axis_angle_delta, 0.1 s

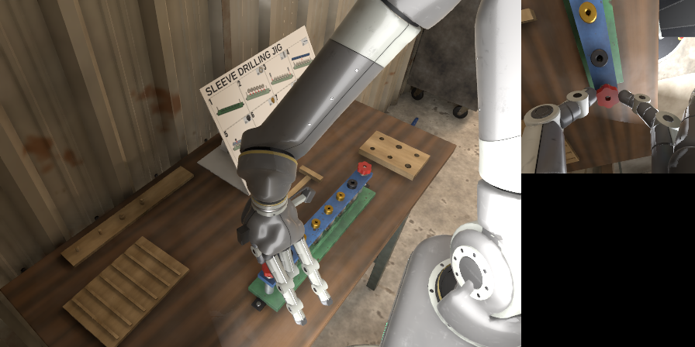R 392 13 112, -7 3 -100, -90 43 7, 30, tips 0 -28 176, 30 122 159, 0 25 178, -30 123 159. Base. Camera 217 410 816, 32 -62 -72, -88 -47 2

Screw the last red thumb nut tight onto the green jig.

position: 0.0 0.1 0.0; rotation: 0.00 -0.01 -1.00 26.5; gripper: 1.4; thumb: 0.0 1.2 -0.4; index: 0.0 -0.9 0.7; middle: 0.0 -1.6 -0.6; ring: 0.0 -0.7 0.6
base: 0.0 0.0 0.0
